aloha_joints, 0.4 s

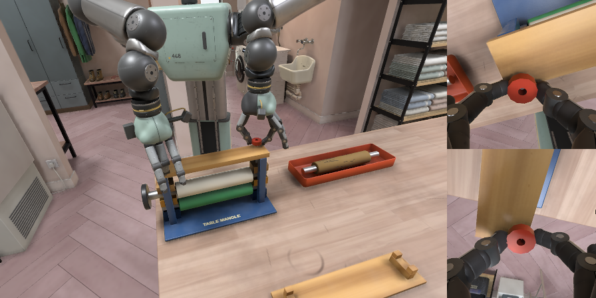R joints 109 -5 -120 61 -72 32 116, 617 16 212, -1 -1 -100, 77 64 -1, 21, tips 0 -21 144, 23 78 145, 0 18 146, -23 78 145. L joints 127 46 -130 118 -67 17 -113, 472 255 211, 0 -1 -100, -1 -100 1, 21, tips 0 21 145, 23 -79 144, 0 -18 146, -23 -78 145. Torso joints 856. Base. Camera 1071 243 544, -85 -12 -52, -11 99 -5
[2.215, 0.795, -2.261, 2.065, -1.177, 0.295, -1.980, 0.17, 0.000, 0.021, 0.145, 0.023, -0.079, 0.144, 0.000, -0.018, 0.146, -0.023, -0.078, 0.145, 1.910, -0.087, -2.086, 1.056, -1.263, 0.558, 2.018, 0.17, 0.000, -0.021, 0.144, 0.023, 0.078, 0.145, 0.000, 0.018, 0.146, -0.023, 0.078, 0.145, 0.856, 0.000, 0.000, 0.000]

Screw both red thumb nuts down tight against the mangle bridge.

[2.221, 0.784, -2.271, 2.059, -1.173, 0.301, -2.842, 0.05, 0.000, 0.003, 0.139, 0.023, -0.079, 0.144, 0.000, 0.004, 0.136, -0.023, -0.078, 0.145, 1.865, -0.083, -2.006, 0.997, -1.355, 0.504, 2.809, 0.05, 0.000, -0.005, 0.138, 0.023, 0.078, 0.145, 0.000, -0.005, 0.136, -0.023, 0.078, 0.145, 0.855, 0.000, 0.000, 0.000]
